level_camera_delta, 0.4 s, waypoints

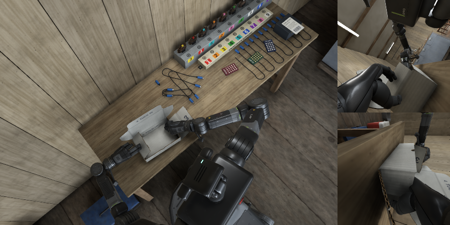R -121 1458 540, -46 60 66, -83 -4 -55, 0, tips 12 39 123, 22 51 125, 7 51 124, -10 43 56, -22 41 51. L -294 1394 382, 53 56 63, -67 73 -9, 43, tips 15 -17 125, 23 -74 125, 7 -77 125, -10 -40 66, -22 -39 59. Base. Camera 1484, -8 92 39, 100 9 0

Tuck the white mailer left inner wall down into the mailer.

R502513502501501499501t509538479i496480490m498484490r500499501l501499500 L517514509488487526502t500500500i501497501m499500501r500500500l500500499 B500500500
